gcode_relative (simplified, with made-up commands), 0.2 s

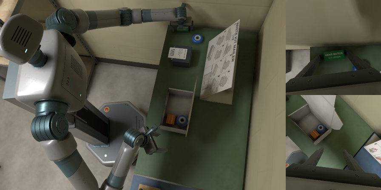R 452 -246 196, 37 6 -93, 37 -92 9, 82. L 626 558 20, 4 26 -97, 99 -14 0, 114. Camera 573 -472 1483, -15 36 -92, 98 -3 -17

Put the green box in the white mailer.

T1 G91 G1 X-0.9 Y-0.2 Z0.2
T2 G91 G1 X-0.3 Y-0.2 Z0.3
